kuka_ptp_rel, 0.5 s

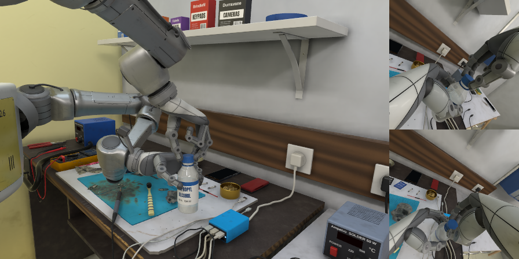R joints 124 44 -102 100 -89 52 -116, 572 42 962, 1 -1 -100, 93 37 0, 20, tips 16 32 134, 26 69 135, 7 69 134, -11 47 60. L joints 79 53 -106 138 -15 -89 -164, 576 38 898, 61 -75 -26, -77 -64 1, 42, tips 14 -21 134, 25 -78 135, 7 -80 135, -11 -80 131. Torso joints 536. Camera 589 -578 1163, 0 98 -22, 100 1 3

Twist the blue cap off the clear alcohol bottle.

R: PTP_REL {A1 -12.87, A2 4.25, A3 10.17, A4 -4.69, A5 16.31, A6 -3.65, A7 -48.67}
R: GRIP(5.2)
R: SET_thumb({thumb_x 0.1, thumb_y -1.5, thumb_z 0.9})
L: PTP_REL {A1 -0.16, A2 -0.08, A3 -0.12, A4 -0.01, A5 -0.28, A6 -0.13, A7 0.04}
L: GRIP(26.7)
L: SET_thumb({thumb_x -1.0, thumb_y 0.8, thumb_z -0.1})
SET_torso({t1 1.6})
